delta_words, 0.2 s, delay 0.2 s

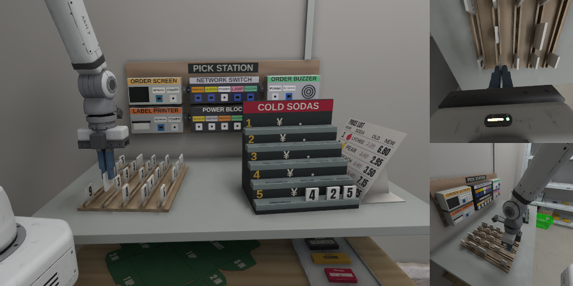R -275 249 689, 0 100 0, 100 0 -1, 4. Camera 337, 0 24 97, 100 1 0

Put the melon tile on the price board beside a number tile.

R right 71 up 40 near 13 ccw 17 close 4
